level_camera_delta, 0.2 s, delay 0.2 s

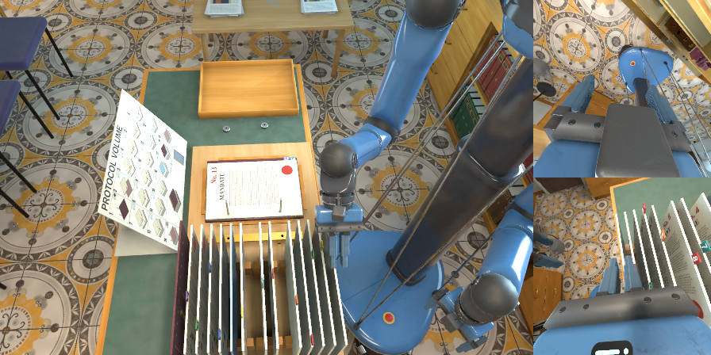R 162 826 336, 4 70 -72, -100 1 -4, 13. L 416 938 226, 0 100 0, -48 0 88, 94. Base. Camera 1105, 1 83 56, 100 -1 0

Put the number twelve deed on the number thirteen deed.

R503510485503498502500 L500500500 B500500500
